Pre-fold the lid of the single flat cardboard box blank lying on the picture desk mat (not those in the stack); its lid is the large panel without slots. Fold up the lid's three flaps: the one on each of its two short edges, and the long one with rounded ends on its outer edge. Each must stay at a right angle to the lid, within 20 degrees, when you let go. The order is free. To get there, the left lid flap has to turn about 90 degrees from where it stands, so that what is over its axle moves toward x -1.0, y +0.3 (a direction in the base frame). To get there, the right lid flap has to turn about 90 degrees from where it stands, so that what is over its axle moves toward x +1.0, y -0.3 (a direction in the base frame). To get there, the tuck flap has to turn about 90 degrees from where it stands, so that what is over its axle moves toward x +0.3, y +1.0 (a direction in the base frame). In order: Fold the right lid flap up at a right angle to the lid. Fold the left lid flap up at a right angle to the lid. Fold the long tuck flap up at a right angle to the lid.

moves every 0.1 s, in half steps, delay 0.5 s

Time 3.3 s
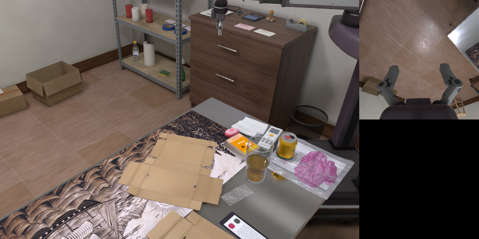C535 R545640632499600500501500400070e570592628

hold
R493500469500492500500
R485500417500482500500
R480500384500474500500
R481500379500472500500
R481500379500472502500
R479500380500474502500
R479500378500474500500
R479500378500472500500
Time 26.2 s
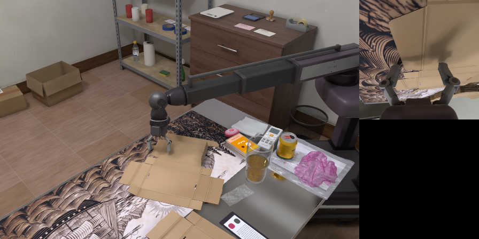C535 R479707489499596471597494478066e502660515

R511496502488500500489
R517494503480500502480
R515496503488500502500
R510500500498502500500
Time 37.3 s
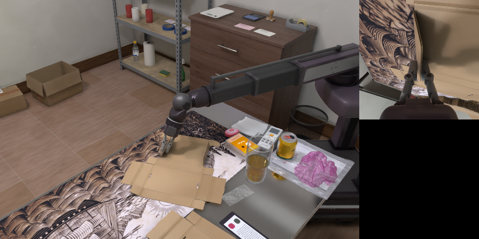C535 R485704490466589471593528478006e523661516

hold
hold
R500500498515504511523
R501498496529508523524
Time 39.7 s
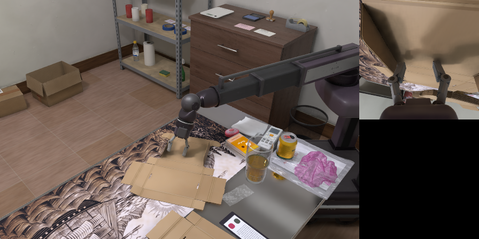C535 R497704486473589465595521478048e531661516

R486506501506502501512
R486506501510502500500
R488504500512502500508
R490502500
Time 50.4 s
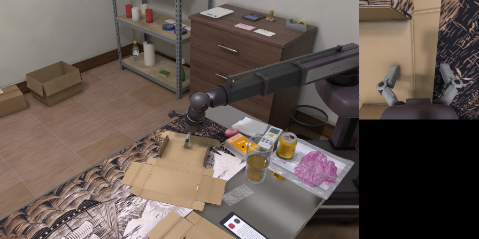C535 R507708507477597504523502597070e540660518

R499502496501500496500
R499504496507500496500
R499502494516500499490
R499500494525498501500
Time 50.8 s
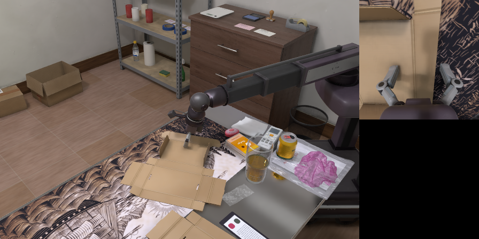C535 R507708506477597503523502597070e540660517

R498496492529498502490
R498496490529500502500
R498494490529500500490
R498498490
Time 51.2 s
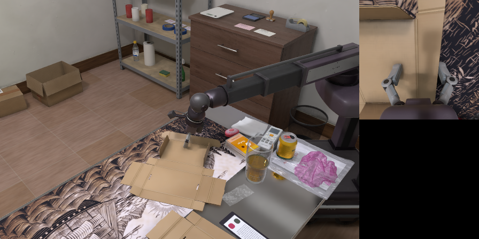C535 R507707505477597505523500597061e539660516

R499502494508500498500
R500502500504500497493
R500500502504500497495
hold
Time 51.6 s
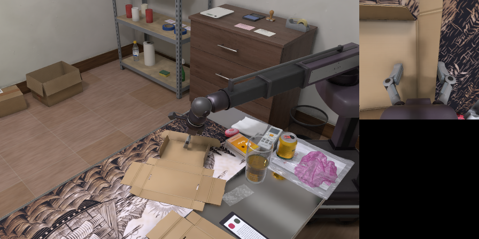C535 R507706504474594521522485596057e540660508

hold
R500498502510498500493
R499496496515498501490
R499494494516500497500
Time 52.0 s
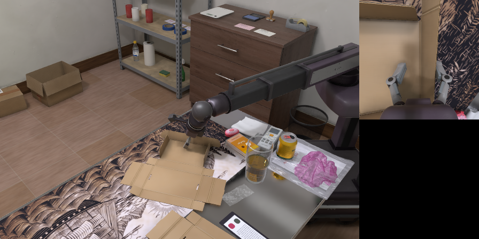C535 R507705502473593527522479595049e540660504

R497496496515500493492
R497496496512502491500
R498498500511502492500
R498498502
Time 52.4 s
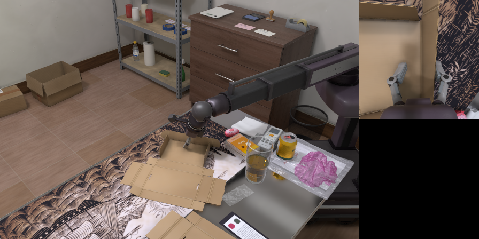C535 R507705502473592528522477595047e540660503

hold
hold
R497494505502496512507
R490488510501492522522
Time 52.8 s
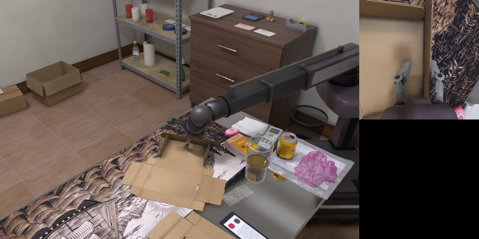C535 R506704500476590536522469592034e538661497

R478494521492494522500
R469500527483496516500
R477502519488498509500
R493500506495500503500
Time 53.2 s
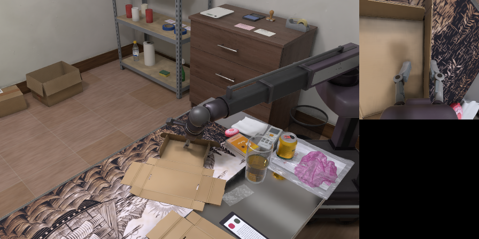C535 R506704500477590538521466592034e537660496

hold
R500500500
hold
R500492500e500492500
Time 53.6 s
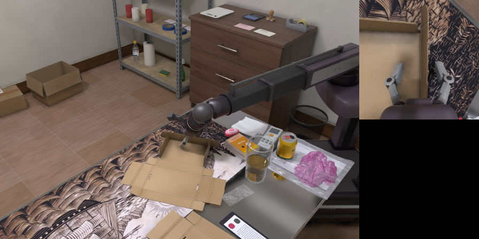C535 R502703504463588532522475594056e540660503

R500478500e500478500
R500462500e502464498
R500450500e502458498
R500442500e505456495
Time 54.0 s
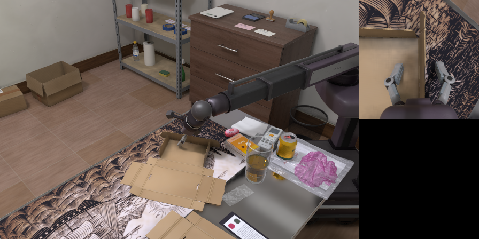C535 R501703505462588529522478595056e540660505

R500444500e504456497
R500446500e502456498
R500446500e502456500
R500446500e502456500
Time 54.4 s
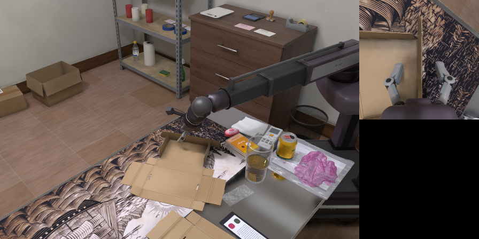C535 R501697505462588530522478595056e540656505

R500446500e500458500
R500452500e498458500
R500462500e496460503
R500478502e496478503
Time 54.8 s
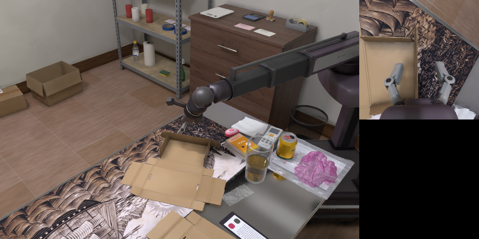C535 R501686505461587530522477595056e540643504

hold
R500502500
hold
hold
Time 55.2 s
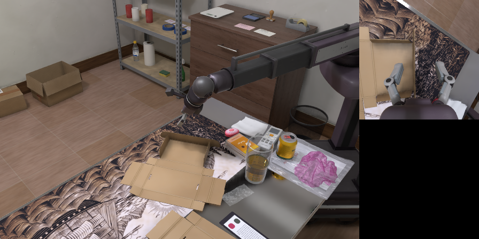C535 R501676505462588530522477595056e540634504

hold
hold
hold
hold
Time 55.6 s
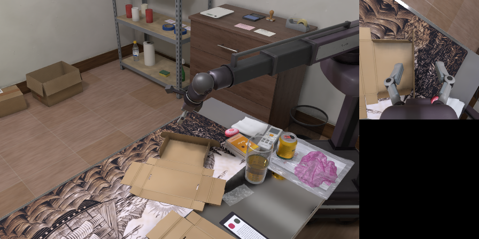C535 R501676505462588529522478595056e540633505

hold
hold
hold
hold
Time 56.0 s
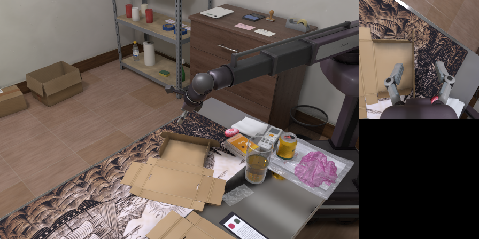C535 R501676505462588529522478595056e540633505

hold
hold
hold
hold
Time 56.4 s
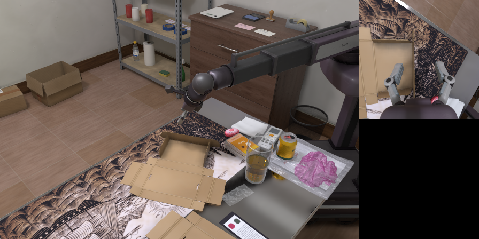C535 R501676505462588529522478595056e540633505

done
